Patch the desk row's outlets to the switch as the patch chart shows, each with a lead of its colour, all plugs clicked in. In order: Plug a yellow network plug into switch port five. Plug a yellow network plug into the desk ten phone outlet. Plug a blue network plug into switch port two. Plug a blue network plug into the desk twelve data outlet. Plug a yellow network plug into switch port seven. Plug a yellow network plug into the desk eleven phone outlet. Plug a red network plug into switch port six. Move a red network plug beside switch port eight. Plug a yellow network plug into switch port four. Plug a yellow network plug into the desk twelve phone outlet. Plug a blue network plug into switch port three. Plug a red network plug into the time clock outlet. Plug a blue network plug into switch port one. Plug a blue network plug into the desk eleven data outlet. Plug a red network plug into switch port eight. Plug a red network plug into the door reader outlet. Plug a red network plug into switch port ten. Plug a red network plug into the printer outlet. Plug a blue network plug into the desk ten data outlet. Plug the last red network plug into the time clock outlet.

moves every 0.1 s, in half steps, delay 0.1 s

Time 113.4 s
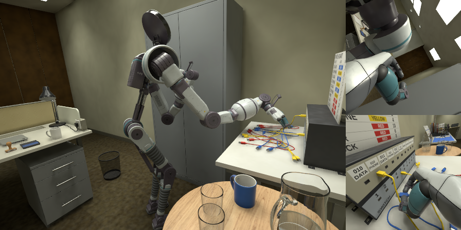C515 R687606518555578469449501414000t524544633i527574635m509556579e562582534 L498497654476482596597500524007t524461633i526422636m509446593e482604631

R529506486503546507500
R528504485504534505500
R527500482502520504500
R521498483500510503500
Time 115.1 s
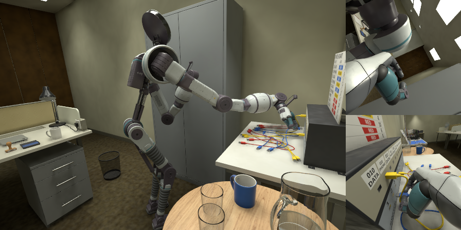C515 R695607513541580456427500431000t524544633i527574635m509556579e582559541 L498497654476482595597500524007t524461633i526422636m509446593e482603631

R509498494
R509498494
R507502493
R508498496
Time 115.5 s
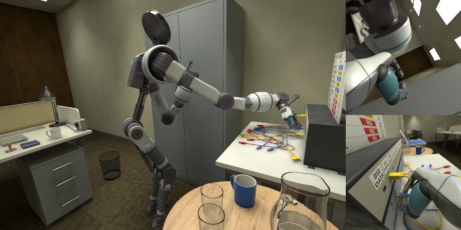C515 R696607512541580456426500433000t524544633i527574635m509556579e584556541 L498497654476482595597500524007t524461633i526422636m509446593e482604631

hold
hold
R501500498
hold
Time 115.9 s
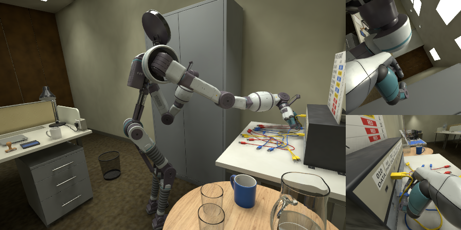C515 R697607511540580456426500433000t524544633i527574635m509556579e585555541 L498497654476482595597500524007t524461633i526422636m509446593e482603631

hold
R505500496
R509500494
R511500491
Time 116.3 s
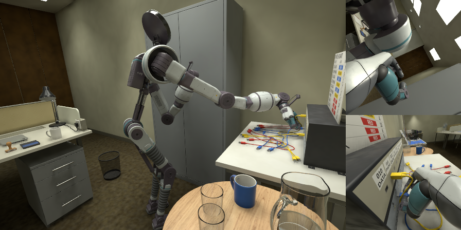C515 R697607511541580456426500433000t524544633i527574635m509556579e585554541 L498497654476482595597499524007t524461633i526422636m509446593e482603631

R512502489
R514502490
R514502490
R515502489
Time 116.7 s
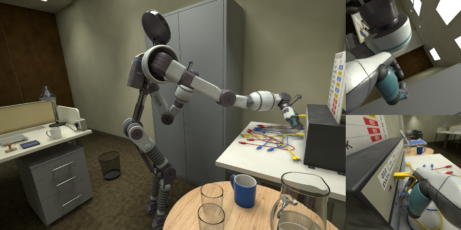C515 R699607510541580456426500433000t521545632i527574636m509556579e587551540 L498497654476482595597499524007t524461633i526422636m509446593e482603631

R515502489
R512502489
R510502492502500501500
hold
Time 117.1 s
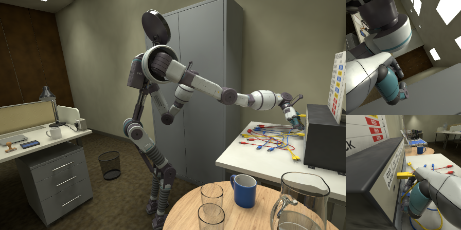C515 R700607509541580456426500433000t520545632i527574636m509556579e589548540 L498497654476482595597499524007t524461633i526422636m509446593e482603631

hold
R502502497
R500502500t505512495i502486493m500499503
Rt504502499i500495497m500498509
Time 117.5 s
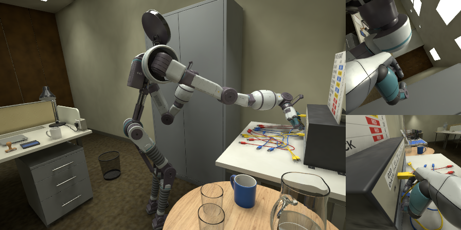C515 R700607509541580456426500433000t520545632i527574636m509556579e588549540 L498497654476482595597499524007t524461633i526422636m509446593e482603631

Rt504496501i500502499m500499508
Rt504495501m500500508
Rt504495502i500502500m500500507
R501500498t503495502i500501500m500500505
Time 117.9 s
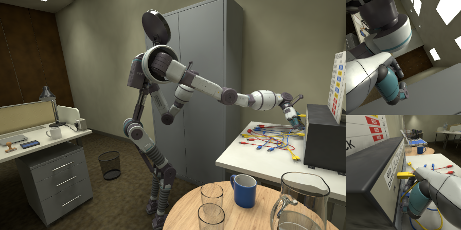C515 R700607509540580456426500433002t523543632i527576635m509554589e588549540 L498497654476482595597500524007t524461633i526422636m509446593e482603631

R493486503
R480462511t503495502
R466446518500496500500
R453444521498488499500t501499500i500499500
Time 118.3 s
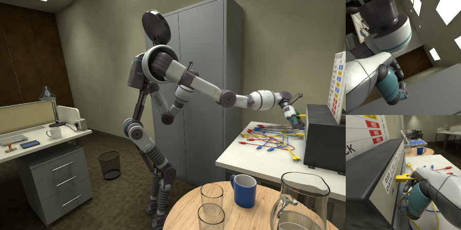C515 R697602510541580457427500432008t526538634i527577635m509554593e583558540 L499497654476482595597500524007t524461633i526422636m509446593e482603631

R445446520497484498500t500499499i500501500e438586481
R444450517497474498500e431588466
R445460515495460497500t499501499e420590454
R446468514496450495500e412586441
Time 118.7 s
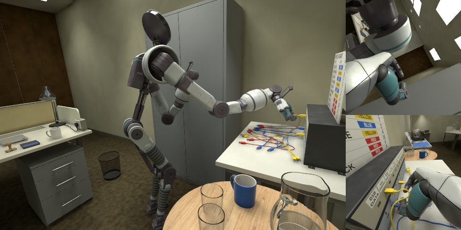C515 R687590515549579464439501420010t526536634i527578635m509554593e567578533 L498497654476482595597500524007t524461633i526422636m509446593e482604631

R446468514497444493500t499503499e405580451
R446472511496442492500e401576460
R448476512496442492500e404564445
R449478511497442493500e411550425
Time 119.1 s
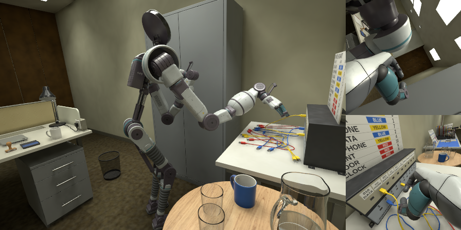C515 R676584518564576485477501403008t524538633i527578635m509554593e547593522 L498497654476482595597500524007t524461633i526422636m509446593e482604631

R453480508499442492500e416540414
R453484508501442491500e418532408
R452482510503440492500e419520402
R450482509503440492500e422510399
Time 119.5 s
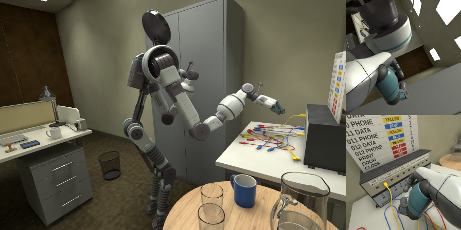C515 R666579521568572514519501402007t524539633i527578635m509554593e530600503 L498497654476482595597500524007t524461633i526422636m509446593e482603631

R450486509503440492500e423500393
R449490511505440493500e427490388
R446490511505440493500e429478385
R441498515507440493500e429470382
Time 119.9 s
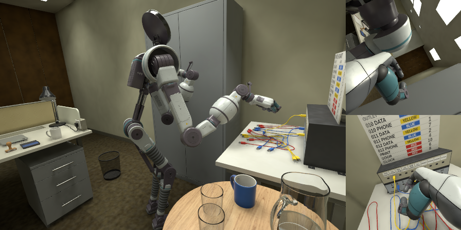C515 R655576525559569543559500419007t524539633i527578635m509554593e515598480 L498497654476482595597500524007t524461633i526422636m509446593e482603631

R434506517509440494500e429460382
R436532519508450496500
R443568519504470498500
R458592515503486500500
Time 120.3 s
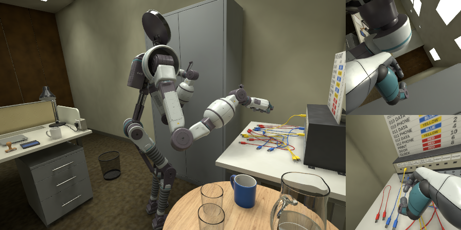C515 R642581529541565564585500447007t524539633i527578635m509554593e499592463 L498497653476482595597499524007t524461633i526422636m509446593e482604631

R477594508503494500500
R493578503
R497562500
R499538502
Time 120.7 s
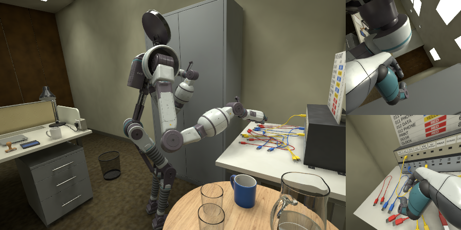C515 R637599531538564567587500450007t524539633i527578635m509554593e490595465 L498497654476482595597500524007t524461633i526422636m509446593e482604631

R499516502
hold
hold
hold
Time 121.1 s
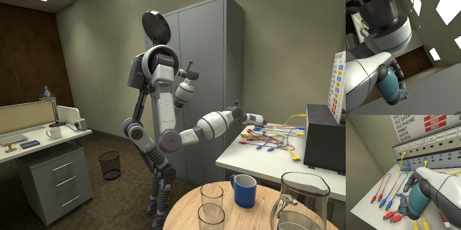C515 R637602531538564567587500450007t524539633i527578635m509554593e489595466 L498497654476482595597500524007t524461633i526422636m509446593e482604631

R512508504499506502500e510508517
R525518506495514504500
R535526510491522506500
R537532514488528506500t500498500i500502500
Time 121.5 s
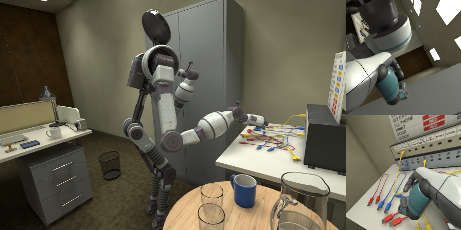C515 R642606532542567561582501442007t524539633i527578635m509554593e493600475 L498497653476482595597500524007t524461633i526422636m509446593e482604631

R534532514488528506500
R526532511490522508500
R518528505494514505500
R510528502496508502500
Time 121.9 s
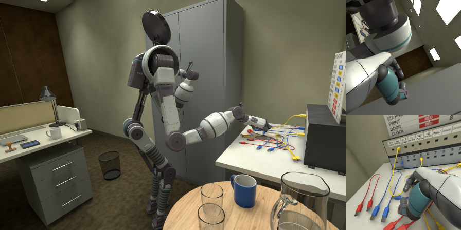C515 R648613534548573549572501430010t524537633i527580635m509554593e497605491 L498497654476482596597500524007t524461633i526422636m509446593e482604631

R509532501e501504513
R510534502e501502506
R518526503e510500507
R525516506e519500511
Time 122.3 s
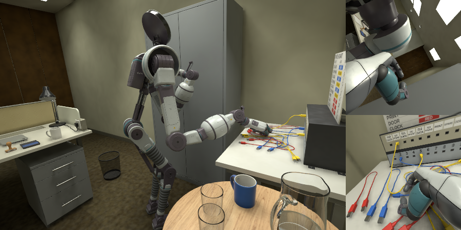C515 R651620534548573548571500429010t524537633i527580635m509554593e498606494 L498497654476482596597500524007t524461633i526422636m509446593e482604631

R525508513e521500515
R522508518e520502517
R512508514
R505506506
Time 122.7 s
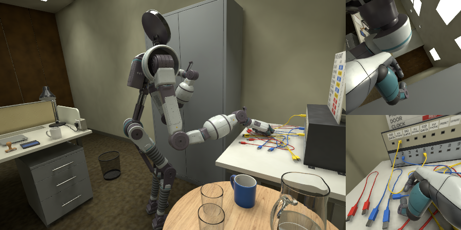C515 R655621536549574547570499429010t524537633i527580635m509554593e502606497 L498497654476482596597500524007t524461633i526422636m509446593e482604631

hold
hold
hold
hold
R505502503504492501500t500501500i500499500
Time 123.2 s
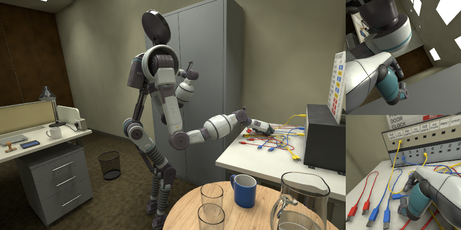C515 R655621536549574547570499429010t524537633i527580635m509554593e502606497 L498497654476482595597499524007t524461633i526422636m509446593e482604631

R508500506504484501500
R512502511504488501500
R513504516
R511508520
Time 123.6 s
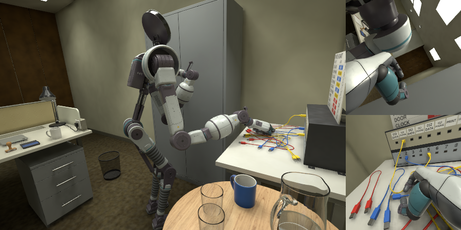C515 R657620538545573551575500434009t524537633i527579635m509554593e505605493 L498497653476482595597499524007t524461633i526422636m509446593e482604631

R509512519
R505510513
R503510507502498501500
hold
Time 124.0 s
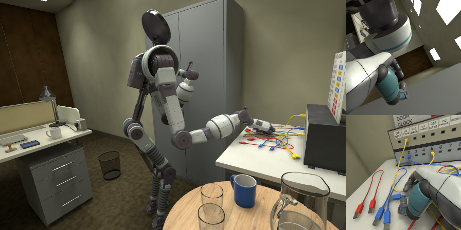C515 R658621540545573551575500434009t524538633i527579635m509555593e506605495 L498497654476482595597499524007t524461633i526422636m509446593e482604631

hold
hold
R502494504i500499500
R502478504502498501500
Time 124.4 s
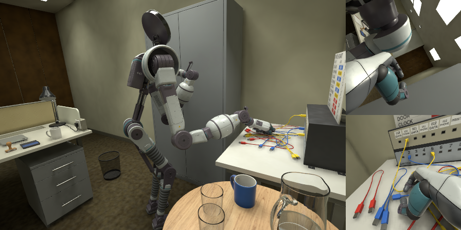C515 R658620540545573551575500434009t524538633i527579635m509554593e506605495 L498497654476482595597499524007t524461633i526422636m509446593e482604631

R506472509497492505500t500503499i500496499m500500498
R509474511490484510500t500499500i499500500m500500499e546476459
R510492514486480512500t500502499i500498499m500500499e551472455
R509510511488482511500t500500501i500501501m500500501e543478467
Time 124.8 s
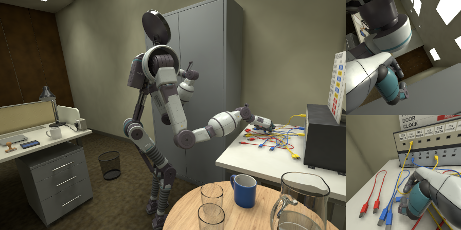C515 R659615543538578551580500440007t524538632i526577635m509554592e514601489 L498497654476482595597499524007t524461633i526422636m509446593e482603631

R507512507493488507500
hold
hold
hold
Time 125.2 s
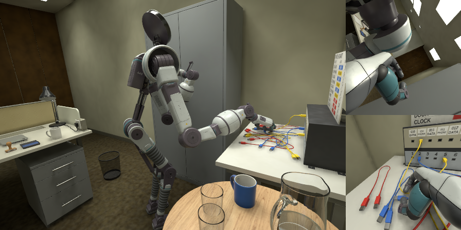C515 R660618544531581549584501446007t524539633i526577636m509554593e518599486 L499497654476482595597500524007t524461633i526422636m509446593e482604631

R499506502498502499500
R499510504497504498500
R501512508
R505512511t500502500i500498500
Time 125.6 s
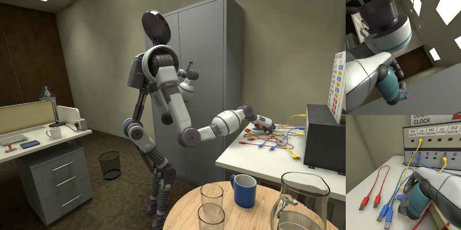C515 R660619545532582548583500444007t524539633i526577636m509554593e517600488 L498497654476482595597500524007t524461633i526422636m509446593e482604631

R504510508t500505500i501495500
R502508504i501494500
R500504500t500504500i501494500
Rt500502499i500496498
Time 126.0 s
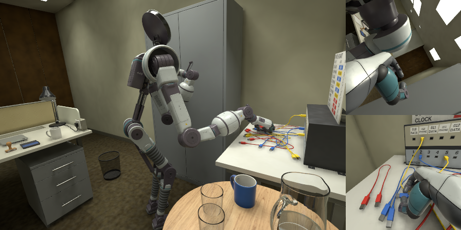C515 R661621546532582548583500444001t525542633i527574636m509554593e517601489 L498497654476482595597500524007t524461633i526422636m509446593e482604631

R493502500t501510495i502489494m500500497
R486502500t502518490i503482489m500499496
R483500500t502520490i504481489m500500496
R483500500t502519490m500500497
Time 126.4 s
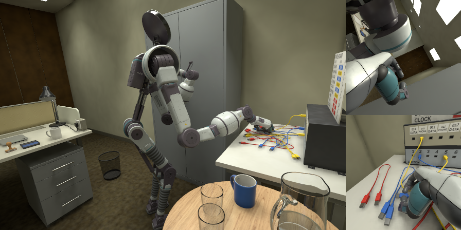C515 R659621546532582548583500444000t525543633i531572636m509554589e515601489 L498497654476482595597500524007t524461633i526422636m509446593e482604631

R487500498t502514493i500487492m500500499
Rt502504497i501497496m500500503
R500502497t501496500i499505499m500500505
Rt500495501i498506500
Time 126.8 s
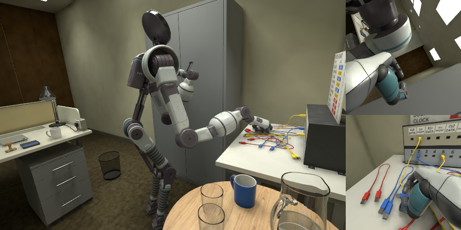C515 R656621546532582548583499444000t524543633i528573635m509554590e513601488 L498497654476482595597500524007t524461633i526422636m509446593e482604631

R500500500t501495501i498506501
Ri499503500
R500500500t501499500i499500500
R501500496499502502500i500499500
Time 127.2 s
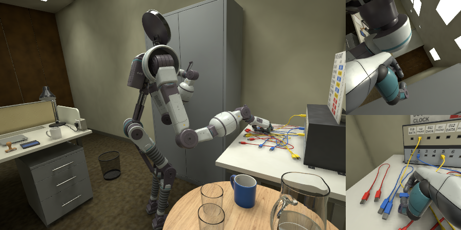C515 R657621545532582548583500444008t524538633i526579635m509554592e513601488 L498497654476482595597500524007t524461633i526422636m509446593e482604631

R500502493499504502500t500501500
R501504496500504500500
R500506500
R500504503
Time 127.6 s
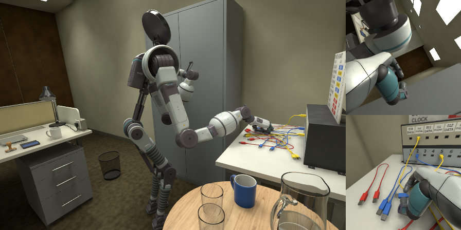C515 R657621544533582547582500442007t525539633i526578635m509554592e513602489 L498497654476482595597500524007t524461633i526422636m509446593e482604631

hold
hold
Rt499501500i500498500
Rt500504500i501495500
hold
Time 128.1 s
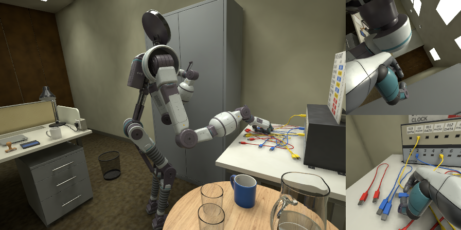C515 R657621545533582547582500442005t525540633i526576636m509554592e513602490 L498497654476482595597500524007t524461633i526422636m509446593e482604631

Rt500504500i501495500
Rt499501499i500497499
Rt500509495i501490494m500500497
Rt501517491i503483490m500499496
Rt501514493i503486492m500500496
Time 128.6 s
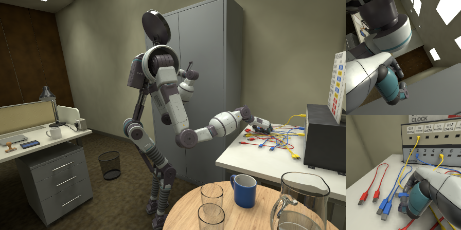C515 R657622545533582547582500442000t525543632i527573635m509554591e513602490 L498497654476482595597500524007t524461633i526422636m509446593e482604631

Rt501510496i502489495m500500496
Rt501508497i502491496m500500496
Rt500508497m500500496
Rm500500496
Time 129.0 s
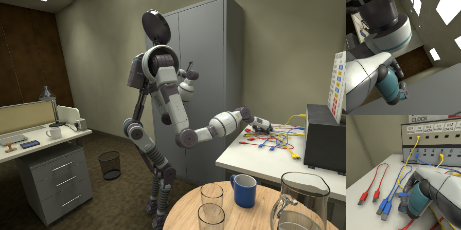C515 R657621545533582547582500442000t525543633i527572635m509554586e513602490 L498497654476482595597500524007t524461633i526422636m509446593e482604631

hold
Rm500500496
hold
hold
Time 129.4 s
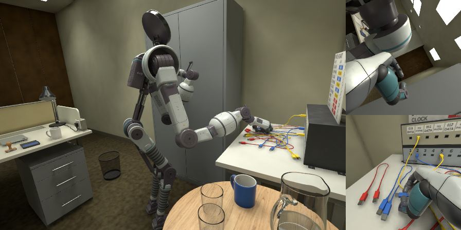C515 R657621545533582547582500442000t525543633i527572635m509554581e513602490 L498497654476482595597500524007t524461633i526422636m509446593e482604631

Rm500502498
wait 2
Ri501492496m500500501
R500502500t500504498i500496498m500499506
Rt499499500i499501500m500498510
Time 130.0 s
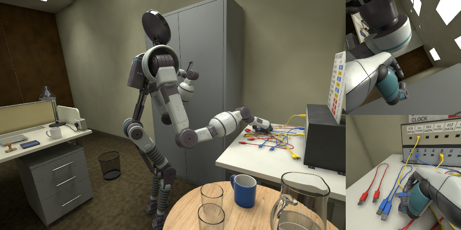C515 R657621545533582547582500442001t525543633i527573635m509556579e513602490 L498497654476482595597500524007t524461633i526422636m509446593e482604631

Rt499498500i499504500m500497511
Rt499497501m500500509
Ri500503500m500501504
Rm500501502
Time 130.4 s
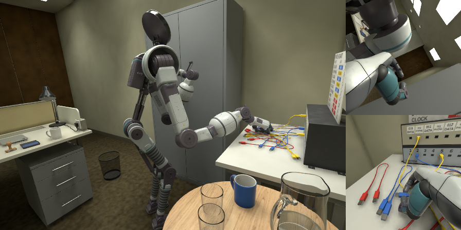C515 R657621545533582547582500442003t525541633i526576635m509554592e513602490 L498497654476482595597500524007t524461633i526422636m509446593e482604631

hold
Rt499498501i500499500
Rt499497501
hold
R500504500t499502501i500498500
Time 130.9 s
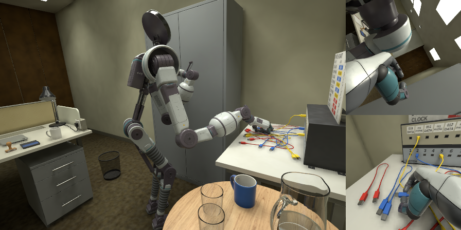C515 R657621545533582547582500442005t524540633i527576635m509554593e513602490 L498497654476482595597500524007t524461633i526422636m509446593e482604631

Rt500504501i501495500
hold
R502506501t499501499i500498499
Rt500509496i501491495m500500497
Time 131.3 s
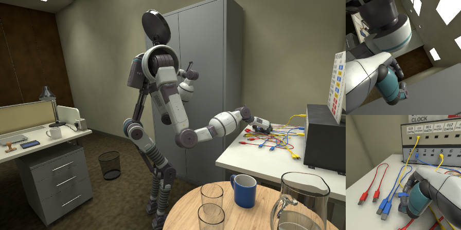C515 R656621545533582547582500442001t525542633i527574636m509554593e513602490 L498497654476482595597499524007t524461633i526422636m509446593e482604631

Rt501516492i503484491m500499496
Rt502519490i504482489m500499496
Rm500500496
Rm500500496
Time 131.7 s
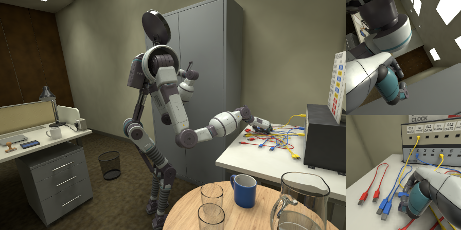C515 R657622545533582547582500442000t525543632i527573635m509553588e513602490 L498497654476482595597500524007t524461633i526422636m509446593e482604631

R500498500i504482490m500500496
R498472499m500500496
R496440495500504500500t502517492i504483491m500500496e513492492
R490410490500518500500t501514493i503486492m500500496e514498512
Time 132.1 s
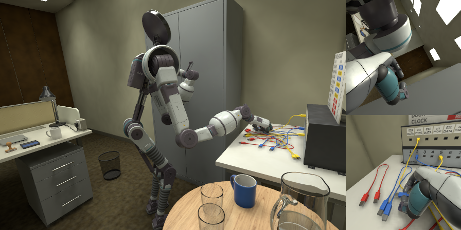C515 R656615544534582546581500441000t525544633i530573636m509554583e514601489 L499497654476482595597500524007t524461633i526422636m509446593e482603631

R481400485500532500500t501512494i500488493e510510541
R479410478500544500500t501514493i495487493m500501498e510516566
R481424472500554500500t502516492i500484491e517514577
R485436465500558500500t503517491i502482489m500502499e526510579
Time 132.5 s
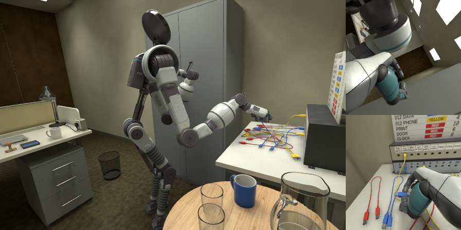C515 R653596538547581535559500419000t522544633i527573636m509554580e516604501 L498497654476482595597499524007t524461633i526422636m509446593e482603631

R490448459499560502500t504518490i504481488e534504577
R496458453499560502500m500501499e543496571
R503464451499560502500e549490566
R509474448499560502500e554484559
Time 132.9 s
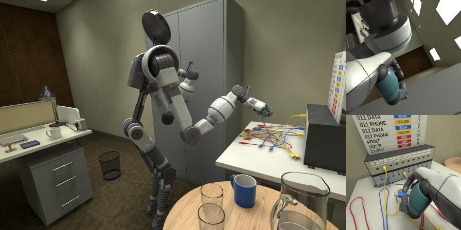C515 R652586527557581512519501402000t523544633i529573636m509556579e524604516 L498497654476482595597500524007t524461633i526422636m509446593e482604631

R516480445497560500500e560478554
R520488443497560500500e566474549
R526494442499562502500e572468543
R532498440499560502500
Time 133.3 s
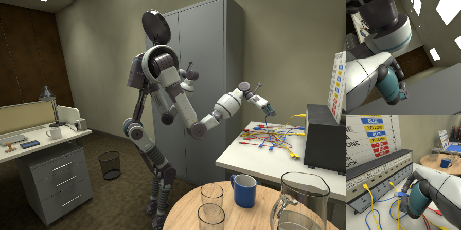C515 R656583514557581486475501403000t523544633i529573636m509556578e537599526 L498497654476482596597500524007t524461633i526422636m509446593e482604631

R541502438499560502500
R547508436499558502500
R555510436497554500500
R558514438497540500500e578442501
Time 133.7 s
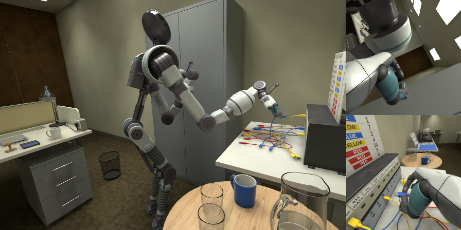C515 R665584499545581464437501423000t523544633i529573636m509556578e555587533 L498497654476482596597500524007t524461633i526422636m509446593e482603631

R556514444500524500500
R546510454
R535504471t502518491i502481488
R518500485
